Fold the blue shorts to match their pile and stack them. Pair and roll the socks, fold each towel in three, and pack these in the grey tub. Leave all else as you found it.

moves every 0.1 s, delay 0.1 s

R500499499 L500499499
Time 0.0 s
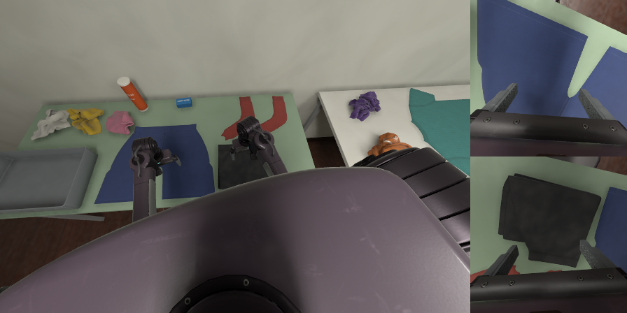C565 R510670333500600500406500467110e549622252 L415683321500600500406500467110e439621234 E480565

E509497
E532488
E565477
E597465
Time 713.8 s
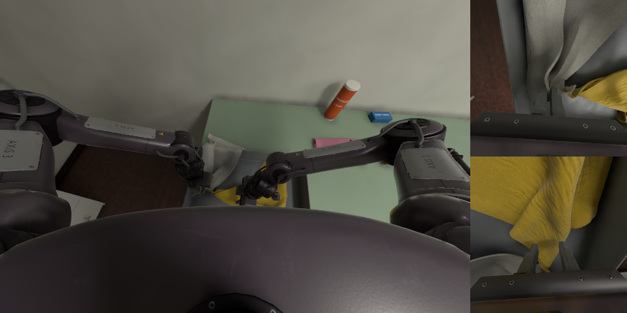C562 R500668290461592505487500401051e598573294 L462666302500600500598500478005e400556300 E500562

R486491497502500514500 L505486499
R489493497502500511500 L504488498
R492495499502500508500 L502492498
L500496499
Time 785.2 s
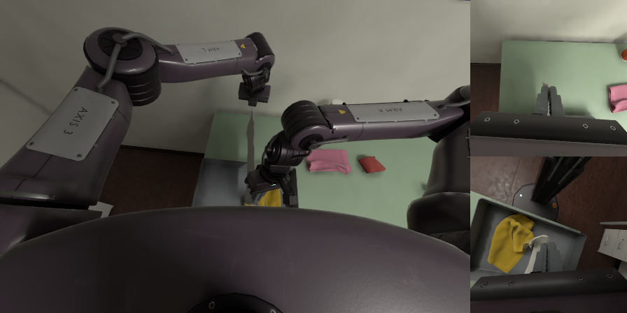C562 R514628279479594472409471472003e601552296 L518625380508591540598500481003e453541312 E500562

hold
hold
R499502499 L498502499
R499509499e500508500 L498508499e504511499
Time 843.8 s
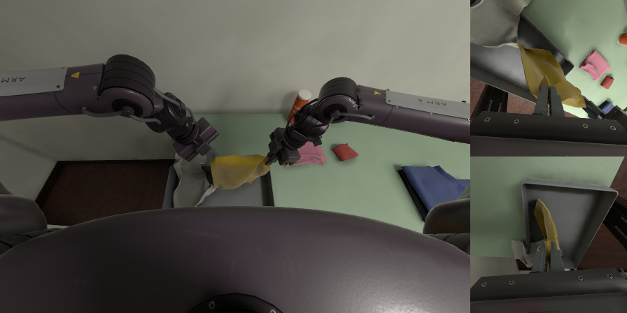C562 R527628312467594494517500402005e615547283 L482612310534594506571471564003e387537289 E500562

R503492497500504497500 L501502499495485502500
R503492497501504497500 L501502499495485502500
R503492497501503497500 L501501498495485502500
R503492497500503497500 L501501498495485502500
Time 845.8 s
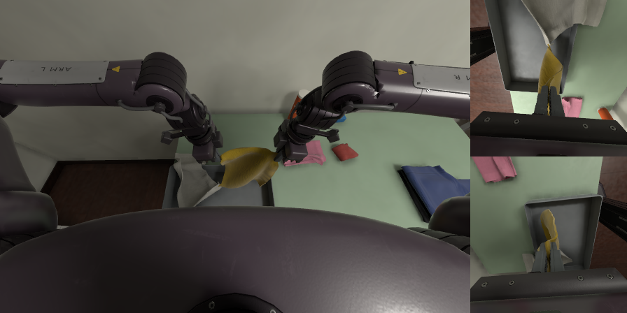C562 R532616310483599500500500400005e612535284 L484616309521598500500500600003e398537298 E500562

R498500499
R497500499
hold
hold
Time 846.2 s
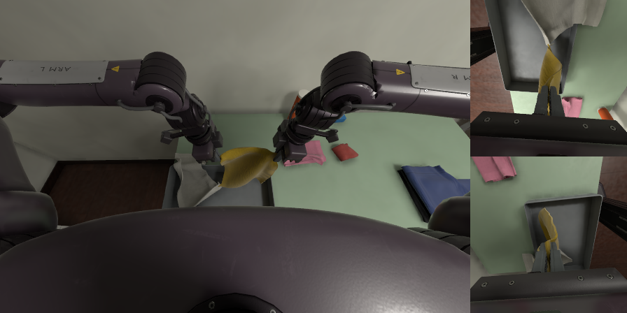C562 R532616310483599500500500400005e611535285 L484616310521598500500500600003e397537298 E500562

hold
hold
R500499499
R500497499 L500498499
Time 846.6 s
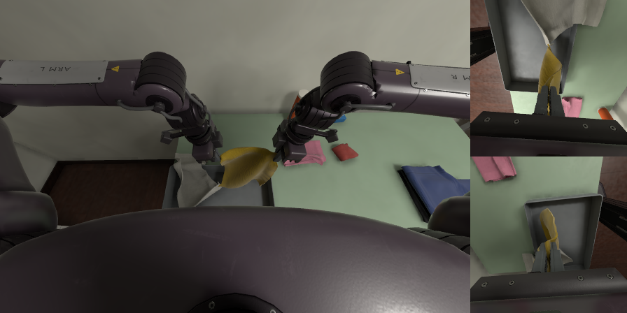C562 R532616310483599500500500400005e611535285 L484616310521598500500500600003e397537298 E500562

R500492499e500493501 L500492499e501492501
R499484499e499485501 L500484499e501483501
R499478499e499480501 L500479498e501480500
R500478498e500481500 L500478498e500481500
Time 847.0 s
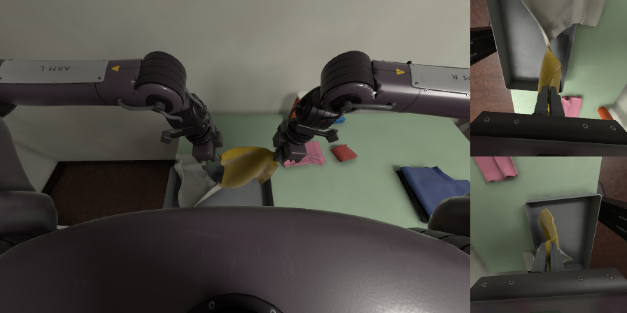C562 R532615310483599500500500400005e611534285 L484615310521598500500500600003e398535298 E500562

R500481498e500482501 L499481499e500482500
R500489499e499487502 L499489499e500487501
hold
hold
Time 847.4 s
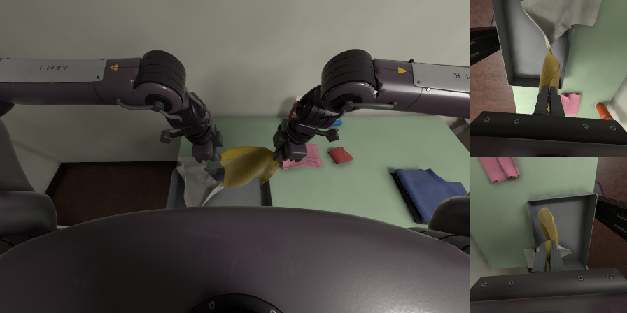C562 R532616310483599500500500400005e611536285 L484616310521598500500500600003e398536298 E500562

hold
hold
hold
hold
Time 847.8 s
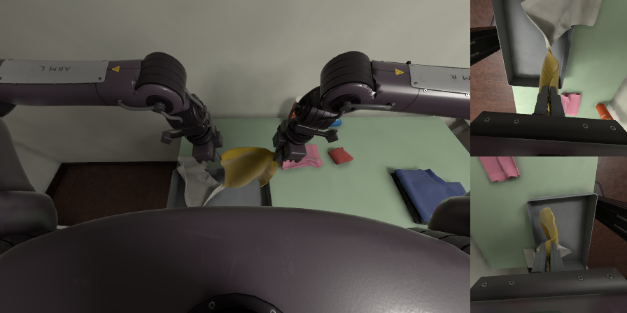C562 R532616310483599500500500400005e611536285 L484616310521598500500500600003e398536298 E500562

hold
hold
hold
hold
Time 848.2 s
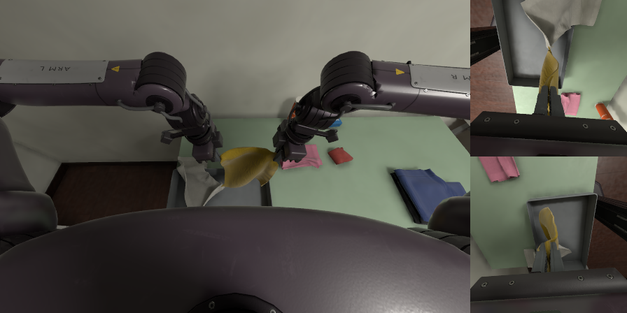C562 R532616310483599500500500400005e611536285 L484616310521598500500500600003e398536298 E500562

R499499498
hold
hold
hold
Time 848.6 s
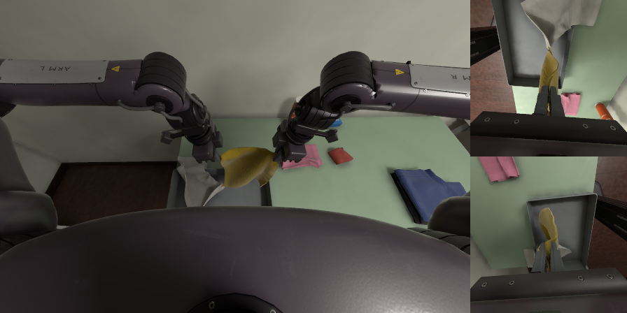C562 R532616310483599500500500400005e611535285 L484616310521598500500500600003e398536298 E500562

R500499499
hold
hold
R500500497 L498500497
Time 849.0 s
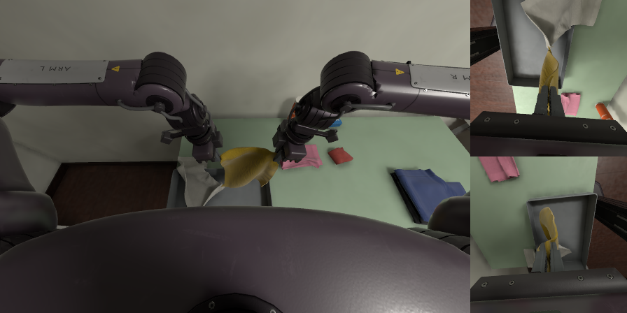C562 R532616310483599500500500400005e611536285 L484616310521598500500500600003e398536298 E500562

R501501496e499494499 L496501495
R501502494500500499500e499492500 L493502494
R501502493e497495501 L491503493
R500503493500500499500 L491504492
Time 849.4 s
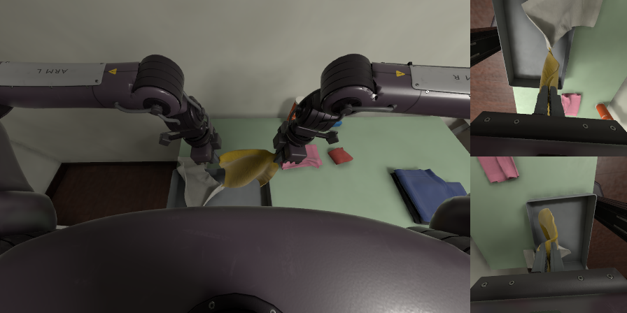C562 R532617308484599500500500400005e611533284 L482617308521598500500500600003e395537296 E500562

R501503493501500499500 L492504493
R501503494501500499500 L493503495
R501502495500500499500 L495502496
hold
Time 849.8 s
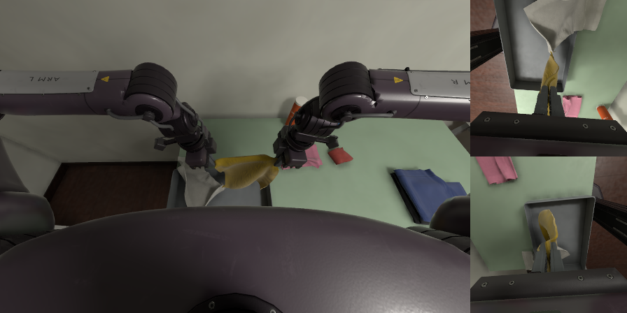C562 R533619306485599500501501400005e611534285 L479618306521598500500500600003e392538294 E500562

hold
hold
hold
R500499499
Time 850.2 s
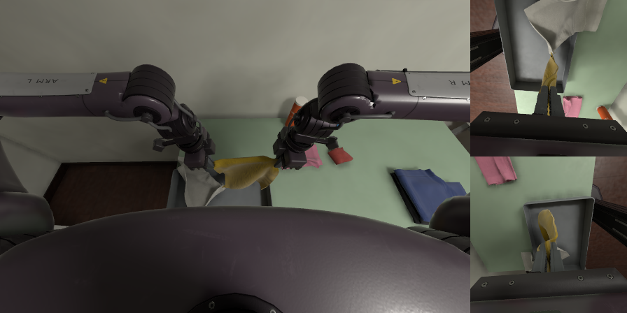C562 R533619306486599500501500400005e611534285 L478619306521598500500500600003e392538294 E500562

hold
hold
hold
hold
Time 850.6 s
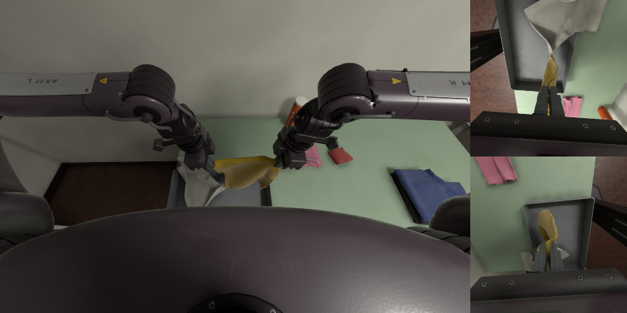C562 R533619306486599500501500400005e611534285 L478619306521598500500500600003e392538294 E500562

hold
hold
hold
hold
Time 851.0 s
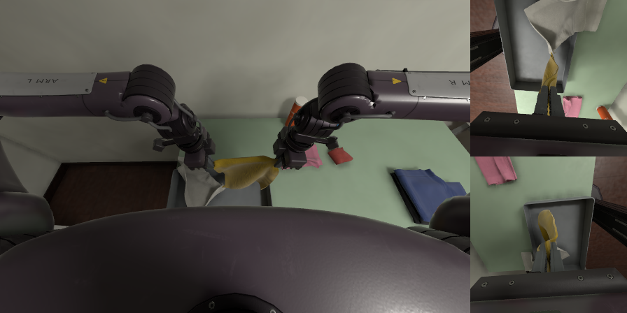C562 R533619306486599500501500400005e611534285 L478619306521598500500500600003e392538294 E500562

R499499504501501499500 L499499504501499501500
R499500511502501499500 L498500510502499501500
R499502517504500499500 L498500516503500501500
R499504520505500498500 L498501520505500502500
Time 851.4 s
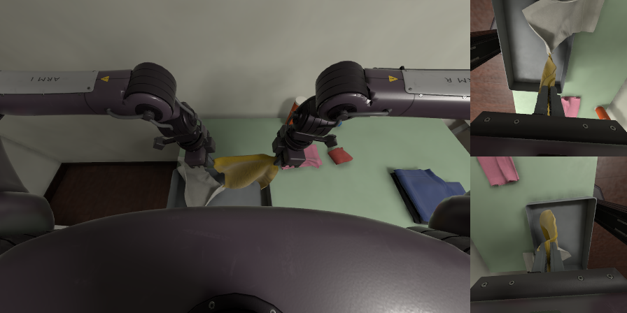C562 R533619309487599502500502400005e609534287 L478619309520598502499498600003e393538295 E500562

R499505521505501498500 L498501521505500502500
R499506521505501499500 L499501521505499501500
R499507521505501499500 L499502521505499501500
R500508520506500499500 L499503521506500501500
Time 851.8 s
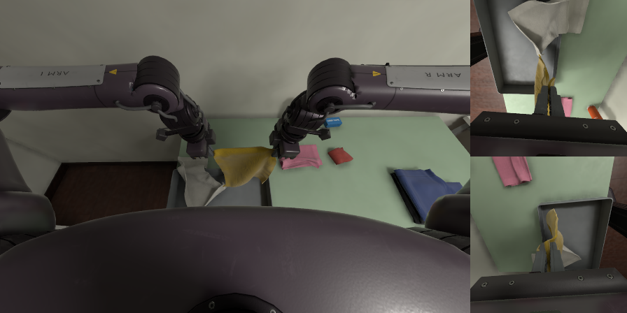C562 R532622319489599509500509400005e606535290 L477620319517598509499491600003e395538296 E500562

R500510520506500500500e495502505 L500506520506500500500
R500512518505500500500 L500508517505500500500
R500512509504500500500 L499508508503500500500e503501502
R500512498 L500508498
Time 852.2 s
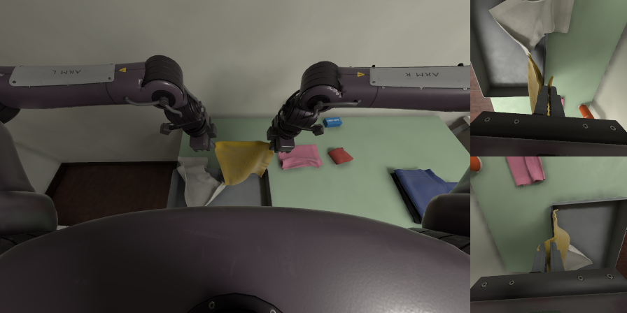C562 R532627328490598516500516401005e605536292 L477623327517597516499484599003e396539297 E500562

R500511487 L500509487
R500510479 L500510479501500500500
R500511476 L500510477
R500512477 L500511477
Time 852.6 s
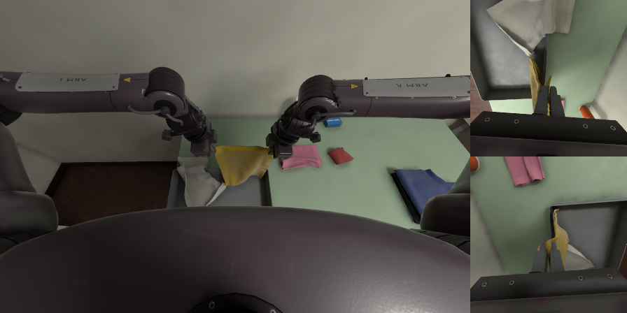C562 R532632322490598517500517401005e606539291 L477627322517597517500483598003e395541297 E500562

R500512479 L500512479
R500512481 L500512481
R500513482 L500512482
R500514482e499507502 L500512482
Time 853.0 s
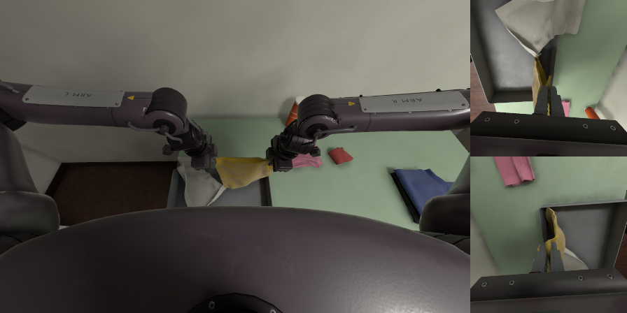C562 R532638313490598517500517401005e607543291 L477632313517597517500483598003e395545297 E500562

R500514483e499507502 L500513482
R499514484e499508501 L500514484
R500516485e499509501 L500516485
R500517486500500500500 L500516486499500500500
